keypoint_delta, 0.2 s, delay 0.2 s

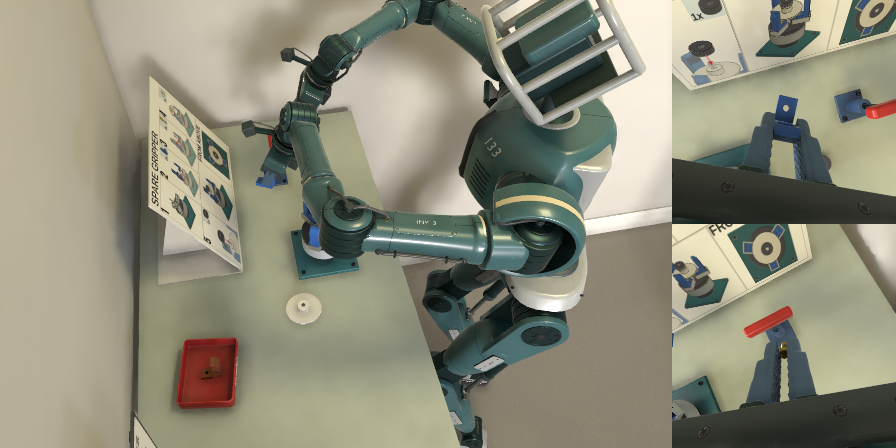R -111 946 1121, -51 86 4, 8 0 100, 9. L -156 980 950, -37 92 13, 30 -1 95, 20. Base. Camera 2006, 0 77 64, 100 1 0

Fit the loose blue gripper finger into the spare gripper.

R500500500501500508499500491 L581459477485501462507500484 B500500500
